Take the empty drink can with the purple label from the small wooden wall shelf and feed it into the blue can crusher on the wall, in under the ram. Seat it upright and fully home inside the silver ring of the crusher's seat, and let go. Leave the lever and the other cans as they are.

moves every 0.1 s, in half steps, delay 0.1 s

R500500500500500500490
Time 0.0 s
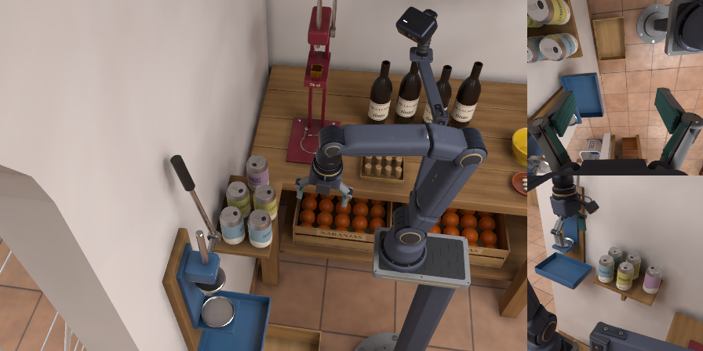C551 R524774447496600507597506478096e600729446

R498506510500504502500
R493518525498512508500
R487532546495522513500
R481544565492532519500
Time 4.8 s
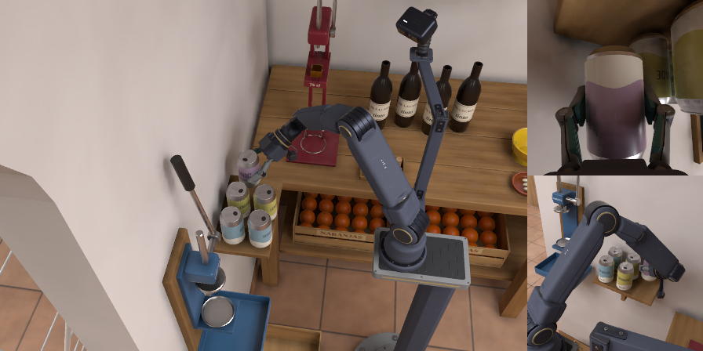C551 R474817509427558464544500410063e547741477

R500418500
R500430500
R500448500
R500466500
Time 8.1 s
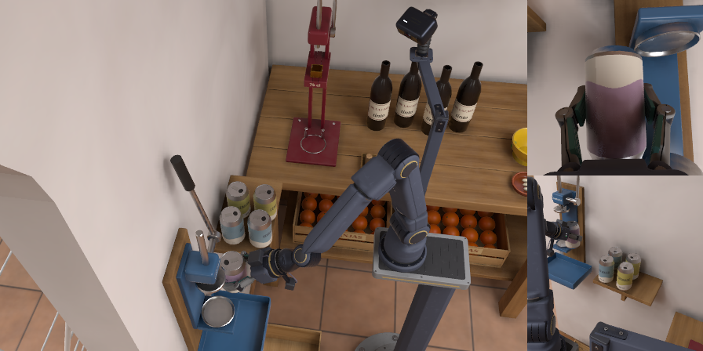C551 R466809418419557513484500401063e562730441

R480504467
R473506452500500498500
R469508443
R466508444
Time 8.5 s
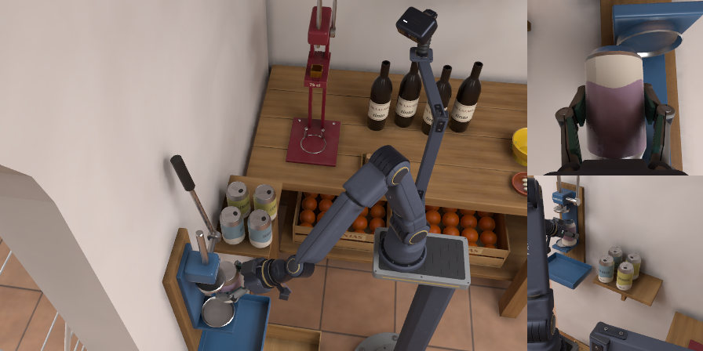C551 R461811408420558514483500401063e555733436

R467508453
R477514473
R490518490
R496518497
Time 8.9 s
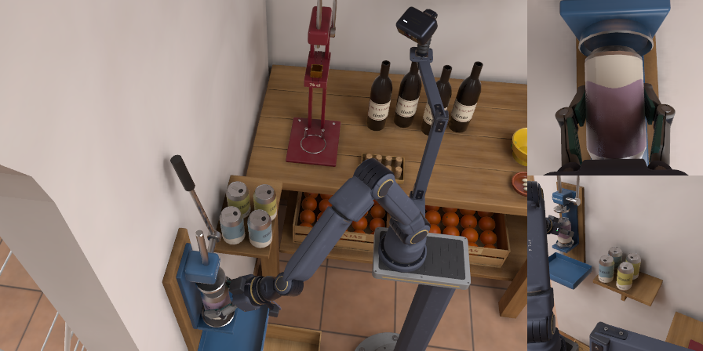C551 R456814401419558514484500401063e548737432

R498516500
R500510500
hold
hold
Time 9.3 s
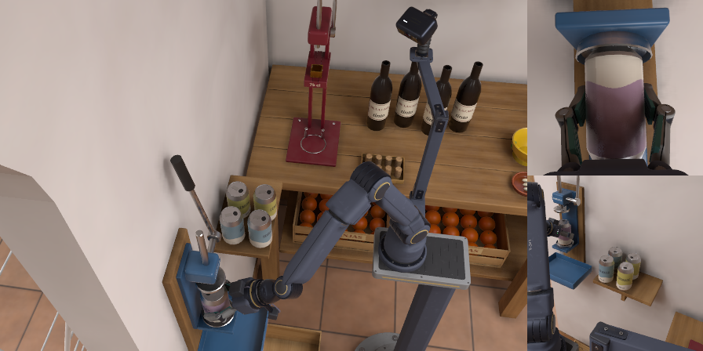C551 R456815401419557513484500401063e547738432

R500502500500502500523
hold
hold
hold
hold
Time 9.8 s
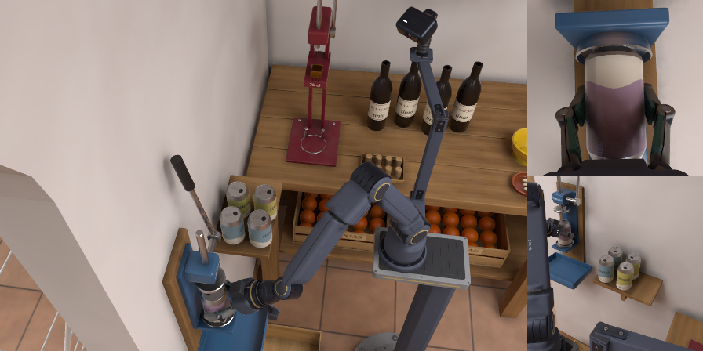C551 R456815401419557514483500401063e547738432

hold
hold
hold
hold
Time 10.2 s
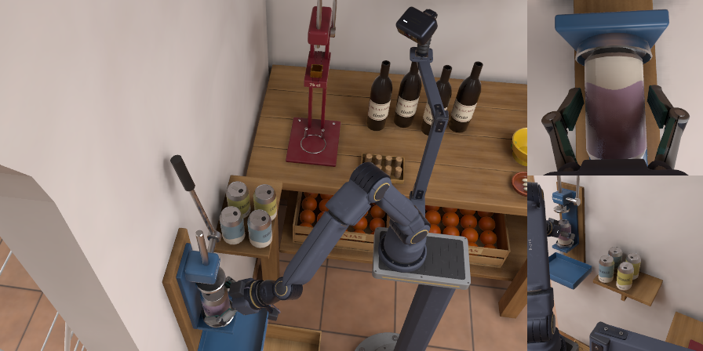C551 R456816401419557514483500401086e547738431

hold
R508494500
R523484496
R542470492499500496500
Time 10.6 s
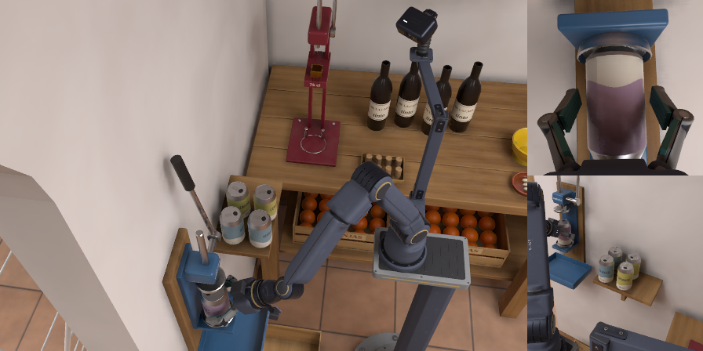C551 R458814401419557514483500401086e549737432

R560458487498500487500
R566456489498500481500
R561458490495500475500
R551466490495500475500
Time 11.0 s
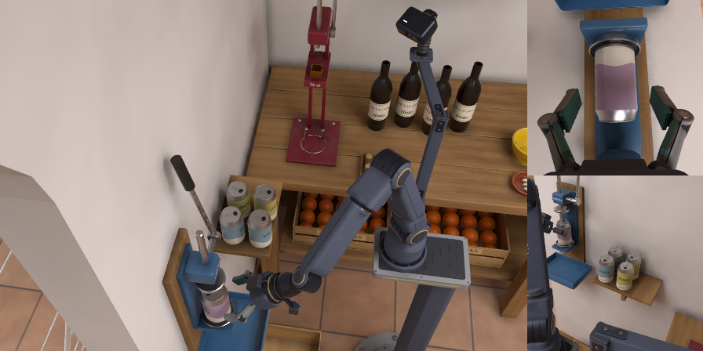C551 R471805398427568512483500401086e560731437

R538474491497500483500
R523484496
R511494498
R502500498500500498500
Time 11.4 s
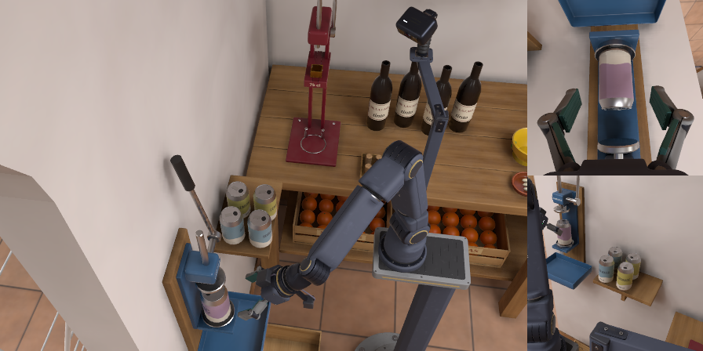C551 R477801397433573511483500401086e564730439

hold
hold
hold
hold
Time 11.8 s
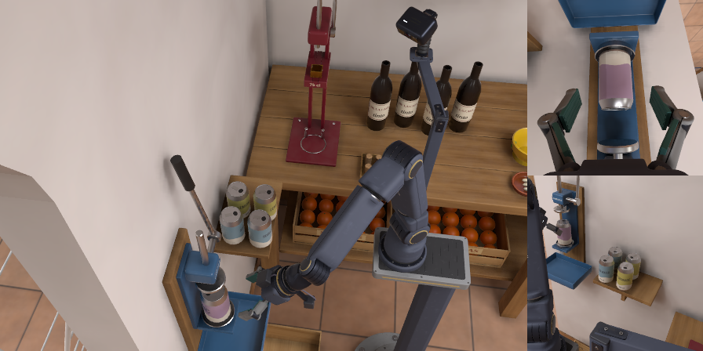C551 R477801397433573511483500401086e564730439

hold
hold
hold
hold
